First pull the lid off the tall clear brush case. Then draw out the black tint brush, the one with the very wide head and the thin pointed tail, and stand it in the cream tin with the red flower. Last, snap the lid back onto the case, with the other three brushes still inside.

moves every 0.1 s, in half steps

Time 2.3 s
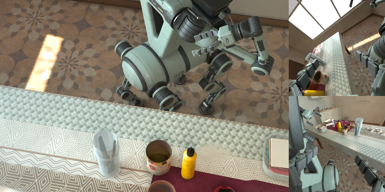C557 R449854621546544423412531464116e401903701 L541857549409541497515540590116e621912566

hold
R501506489498502501500 L492500491502496499500
R501514470497504503500 L480502480504492499500
R501526446494504502500 L464504465507486499500
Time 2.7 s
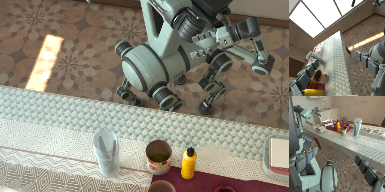C557 R449856617544544422411529465116e401903700 L538857545409542494512538592116e622910566

R501534425493506504500 L451504450509478498500
R502540414491508505500 L441504440511474498500
R503542408491510505500 L437506436513472497500
R503544405491512505500 L436506431513470497500
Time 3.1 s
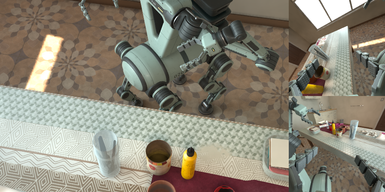C557 R450865597538541417408524469116e401909692 L525858532413546481494528596116e624901563

R503544405490512506500 L434504433511470498500e500442466
R501544406490510506500 L434504433511470498500
R501544406490510506500e514536446 L434504433511470498500
R503544405490510506500 L434506433513468500500
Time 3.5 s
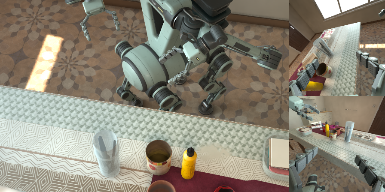C557 R450875576530536412405517475116e403915681 L510859517421551467474520594116e622886554

R503544405491510505500 L436506431513468500500
R503546405491512505500 L436504431511470498500e445450418
R501546406490512506500 L434504433511470498500e429468405
R501544406490510506500 L434504433511470498500e414486400
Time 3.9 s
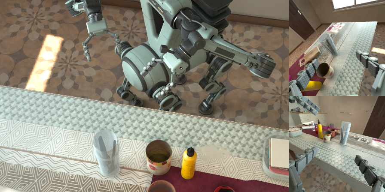C557 R451885555522531408403511481116e407922668 L496861502431557456453511588116e610875536

R501544404488510505500 L434504433511470498500e389508393
R501544404488512505500 L434506433511470498500
R503546405491512505500 L433504431511470498500
R501544406491510505500 L434506433511470498500
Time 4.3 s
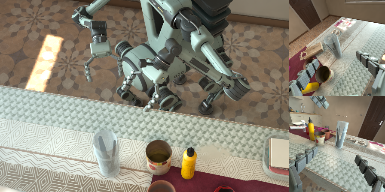C557 R452894534514525404401506488116e415930656 L481862488443564448435504576116e582879514

R501546406490510506500 L434508433511470498500
R501546406490510506500 L439512436511472498500
R503546405491510505500 L443520441509478498500
R503544408493508504500 L455526451504486499500
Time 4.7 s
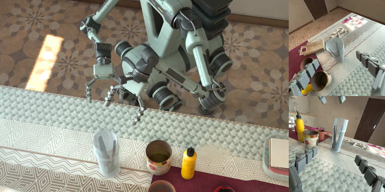C557 R452904513506519402400502494116e425935644 L468866474454569445423500564116e558883506

R502544411495506504500 L470526465
R501538425497504503500 L486518481
R501528443
R499518469
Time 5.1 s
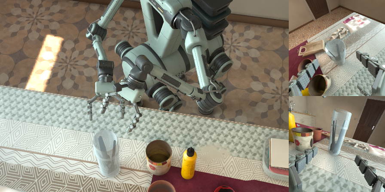C557 R453912498504518402400500496116e433936635 L465869471455569444422500563116e555884506

R498508489 L500500500
R497502497500502500500
hold
hold
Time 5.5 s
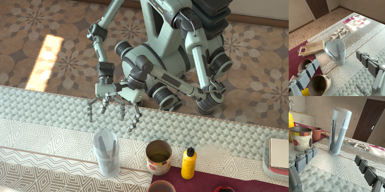C557 R453912497503518402400500497116e434936634 L465869470454569444422500563116e555885506

L496508495
L490520485
L482536470
L473550460
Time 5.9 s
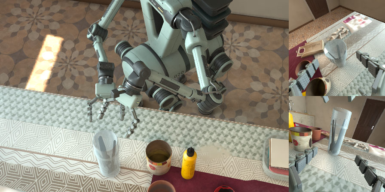C557 R453912497503518402400500497116e434936634 L462875466455569444422500563116e555886506

L469556455
L468552457
L471542464
L478534474
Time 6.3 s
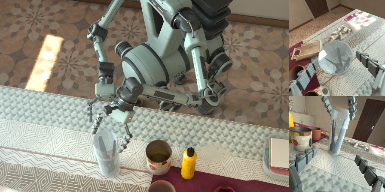C557 R453912497503518402400500497116e434936634 L455886457455569444422500563116e553890506

L487520485
hold
hold
L500498500500500500460
L500500500500500500460
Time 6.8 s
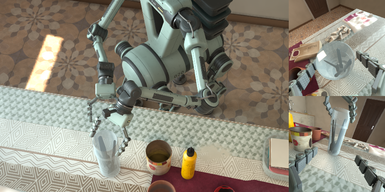C557 R453912497503518402400500497116e434936634 L454887456455569444422500563116e552891506

L500500500500500500460
hold
L500500500500500500460
L500500500500500500460
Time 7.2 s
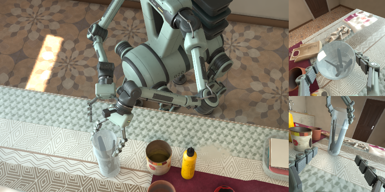C557 R453912497503518402400500497116e434936634 L454887456455569444422500563096e552891506

L500500500500500500490
L500500500500500500490
L500500500500500500490
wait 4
R501504480e501488486 L500486506
R502508453 L497472515
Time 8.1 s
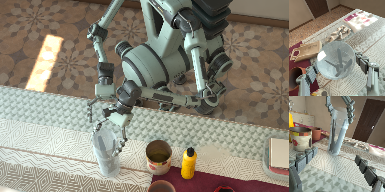C557 R453912495503518402400500497116e434935633 L454886456455569444422500563095e552890506

R504512428 L493476538
R504514412 L490490556
R504514410 L491504548
R503514415 L496514530
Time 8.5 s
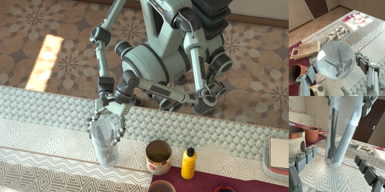C557 R453915477504518402400500496116e441926620 L453884466455569443422500562095e550890505

R501512433 L499520514
R500508455 L500518503500500500500
R500504476
L500502500
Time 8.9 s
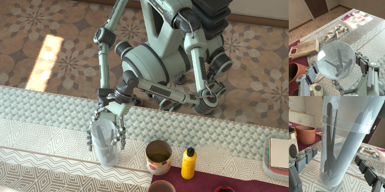C557 R454917466504518402400500496116e446917611 L452887467455569443422500562095e552891506

hold
hold
R500502500500500500460
R500500500500500500460
R500500500500500500460
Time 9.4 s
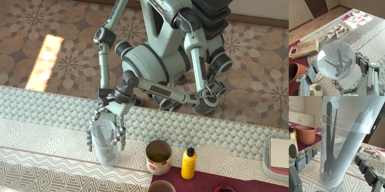C557 R454917466503518402400500496116e446917611 L452887467455569443422500562095e552891506

hold
R500500500500500500460
R500500500500500500460
R500500500500500500460
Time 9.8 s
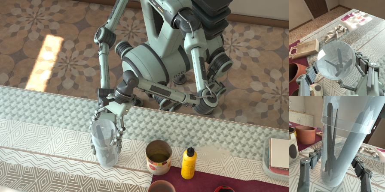C557 R454917466504518402400500496084e446917611 L452887467454569443422500563095e552891506

R500500500500500500490
R500500500500500500490
R500500500500500500490
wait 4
L500490500
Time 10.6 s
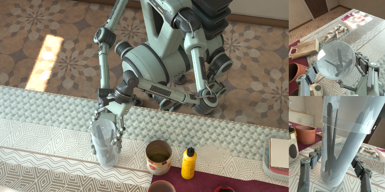C557 R454917466504518402400500496083e446917611 L452887467455569443422500563095e552891506

L500476500
L500458500
L500448500
L500446500
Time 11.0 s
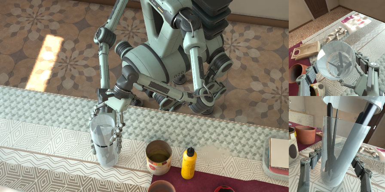C557 R454917466503518402400500496083e446917611 L453878467455569444422500563095e548889505

L498454501
L500474500
hold
hold
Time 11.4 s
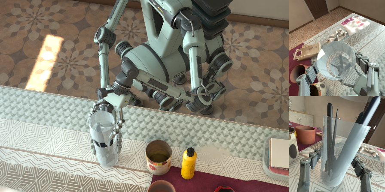C557 R454917466504518402400500496083e446917611 L452873467455569443422500563095e545886505

L517500514
L539500530
R500500500 L560500546
L574502558
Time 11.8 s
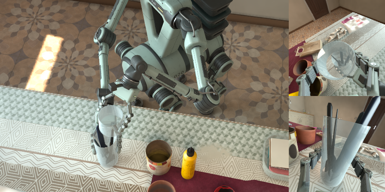C557 R454917466504518402400500496083e446917611 L462873475454568443422500562095e553886505

L585506564
L585514564
L577538558
L564564550
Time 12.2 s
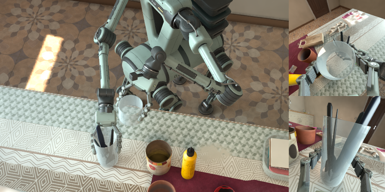C557 R454917466504518402400500496083e446917611 L480879488454568443422500562095e575884511

L546588535
L528602521
L517608514e567464548
L513608512e544474536
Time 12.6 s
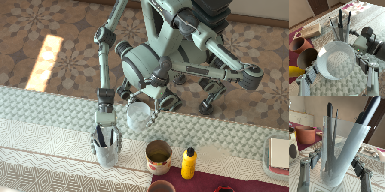C557 R454917466504518402400500496083e446917611 L486901493455569443422500562095e596874523

L512608511
L512610508
L509598508
L507582505
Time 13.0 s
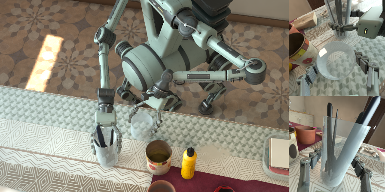C557 R454917466504518402400500496083e446917611 L488924495455569443422500562095e600870527

L503560503
L501538502
L501518502
L500506500
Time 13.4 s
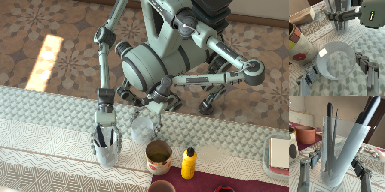C557 R454917466504518402400500496083e446917611 L488931495455569443422500563095e599871526

hold
hold
L500502500500500500521
hold
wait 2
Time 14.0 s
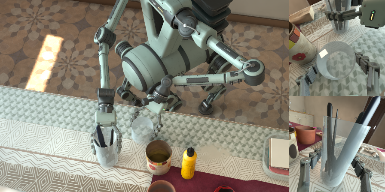C557 R454917466504518402400500496083e446917611 L488931495455569444422500563099e599871526

hold
hold
hold
hold
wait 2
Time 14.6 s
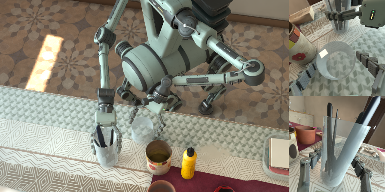C557 R454917466504518402400500496083e446917611 L488931495455569444422500563116e599871526

L503478503
L505452506
L508426509
L505408506500502500484
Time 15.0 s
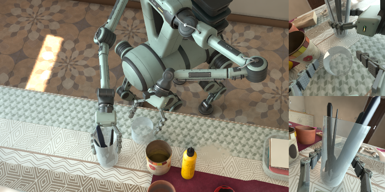C557 R454917466504518402400500496083e446917611 L489919496455569444422500563116e601869528

L494400490503506503500
L481402469504512507466
L471406454505514509500
L464410449505516509460
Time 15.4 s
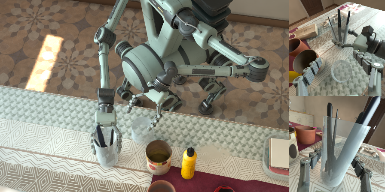C557 R454917466503518402400500496083e446917611 L485897489447569451428494569096e602869528

L459414443505516509460
L458420439505514509460
L455432433504510507464
L453448430500506506467
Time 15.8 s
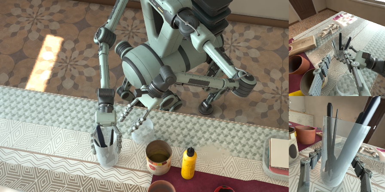C557 R454917466503518402400500496083e446917611 L475881475438567459436487576037e589879518

L461468439
L471484454498500501500e445518473
L483492475
hold
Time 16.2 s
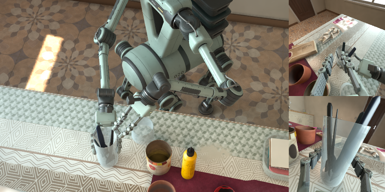C557 R454917466504518402400500496083e446917611 L469877467437567460437487577026e576884511

hold
hold
hold
L489514491
